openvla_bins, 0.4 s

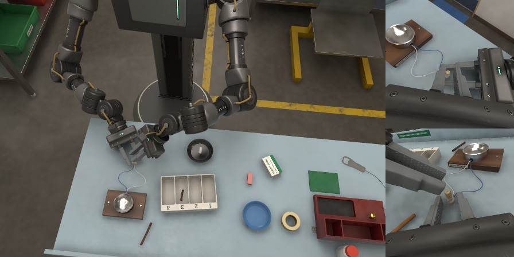R -223 119 1115, 41 91 4, -88 41 -23, 31. L -210 97 1067, -70 55 45, -38 -82 42, 17. Camera 1946, 2 -45 -89

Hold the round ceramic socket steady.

128 128 128 130 129 129 0 123 135 136 130 129 127 40
